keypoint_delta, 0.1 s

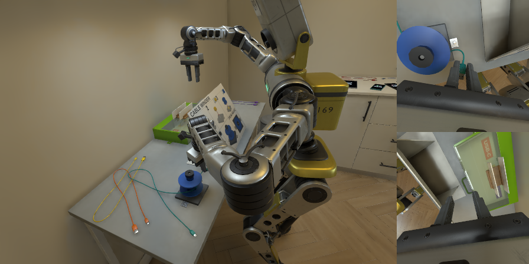R -47 248 987, 0 100 0, -80 0 60, 40. L -17 481 577, 4 97 23, 75 -18 64, 15. Base. Camera 575, -5 49 87, 100 10 0

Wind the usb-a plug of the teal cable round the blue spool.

R500500500500500500500501500 L461496543507506460529500479 B500500500
